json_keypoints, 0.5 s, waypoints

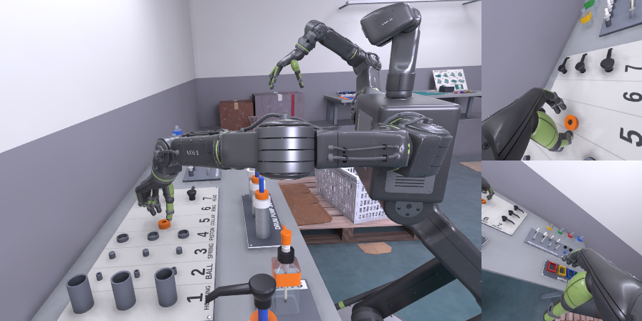R 329 -344 334, 0 0 -100, 100 0 0, 96, tips 15 -12 123, 21 106 124, 4 106 125, -13 107 122, -28 104 102. L 639 197 43, -1 1 -100, -88 48 1, 43, tips 15 -18 124, 24 -76 125, 6 -76 125, -10 -40 66, -21 -39 60. Base. Camera 281 833 413, 20 -93 -31, -98 -19 -4
{"right": {"points": [329.2, -344.4, 454.0, 271.0, -344.3, 334.1, 387.0, -344.3, 333.9], "thumb": [14.9, -12.0, 123.1], "index": [21.1, 105.6, 124.2], "middle": [3.9, 106.3, 125.3], "ring": [-12.5, 106.7, 121.6], "little": [-28.2, 104.3, 102.2]}, "left": {"points": [640.3, 196.3, 163.1, 611.8, 212.6, 43.4, 667.1, 182.2, 42.8], "thumb": [14.7, -17.7, 124.0], "index": [24.0, -75.7, 125.1], "middle": [5.9, -75.9, 125.0], "ring": [-10.1, -40.5, 66.1], "little": [-21.2, -38.8, 60.1]}, "base": [0.0, 0.0, 0.000]}

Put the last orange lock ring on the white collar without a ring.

{"right": {"points": [328.9, -344.5, 453.8, 270.8, -344.4, 333.9, 386.8, -344.4, 333.8]}, "left": {"points": [638.9, 196.2, 134.7, 610.7, 212.3, 15.0, 665.8, 182.2, 14.5], "thumb": [14.8, -17.8, 124.0], "index": [24.0, -75.3, 125.1], "middle": [5.9, -76.0, 124.9], "ring": [-10.1, -40.4, 65.4], "little": [-20.9, -38.7, 60.1]}}
